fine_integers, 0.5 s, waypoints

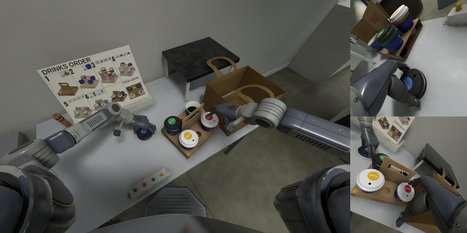R 417 -198 202, 0 0 -100, 88 47 0, 96, tips 15 -12 123, 24 106 124, 7 106 125, -10 40 66, -21 39 60. L 469 178 14, 0 -1 -100, -7 100 -1, 90, tips 15 6 124, 24 -98 125, 6 -98 125, -10 -40 63, -21 -39 56. Base. Head 0 56. Camera 104 -1 721, 56 0 -83, 0 -100 0
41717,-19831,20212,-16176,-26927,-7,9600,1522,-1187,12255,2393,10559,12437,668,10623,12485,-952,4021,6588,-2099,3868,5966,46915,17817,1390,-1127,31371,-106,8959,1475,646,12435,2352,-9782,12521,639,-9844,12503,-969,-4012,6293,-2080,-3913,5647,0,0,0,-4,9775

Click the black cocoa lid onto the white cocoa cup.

41744,-19796,20206,-16176,-26926,-10,9600,1486,-1179,12259,2386,10538,12453,672,10623,12486,-956,4028,6572,-2076,3895,5975,48257,16390,7072,-1735,31364,35,7435,1467,-167,12619,2295,-9298,12618,639,-9381,12577,-967,-4109,6042,-2081,-3962,5455,-7,-2,-1,-7,9771
